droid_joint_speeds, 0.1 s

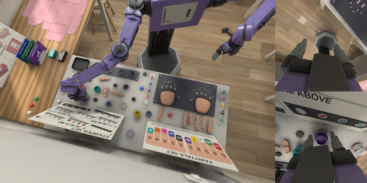R joints 81 20 -93 48 -108 106 77, 498 -674 27, 9 0 -100, 2 -100 0, 60. L joints 147 58 44 125 87 96 -148, 400 228 165, 0 0 -100, 13 -99 0, 94. Torso joints 649. Base. Camera 793 -324 984, -29 2 -96, 14 99 -3

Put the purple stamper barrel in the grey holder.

[0.00, 0.01, 0.00, -0.02, 0.00, 0.00, 0.01, 0.66, 0.00, 0.00, 0.00, 0.00, 0.00, 0.00, 0.00, 0.00, 0.000, 0.000, 0.000, 0.00]
